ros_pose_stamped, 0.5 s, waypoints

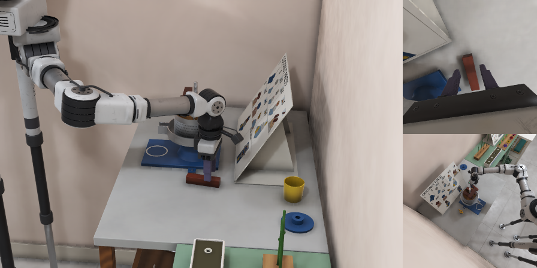R 764 -92 43, 1 0 -100, -10 -100 0, 46. Base. Camera 945 -1577 961, -12 88 -47, 99 15 2
pose: {position: {x: 0.7642, y: -0.0916, z: 0.0428}, orientation: {x: 0.999, y: -0.049, z: 0.004, w: 0.000}}
gripper: {position: 0.0456}
base: {forward: 0.0000, left: 0.0000, turn_left: 0.000}

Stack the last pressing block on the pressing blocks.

pose: {position: {x: 0.7668, y: -0.0925, z: 0.0209}, orientation: {x: 0.999, y: -0.054, z: 0.004, w: 0.000}}
base: {forward: 0.0001, left: 0.0000, turn_left: 0.000}
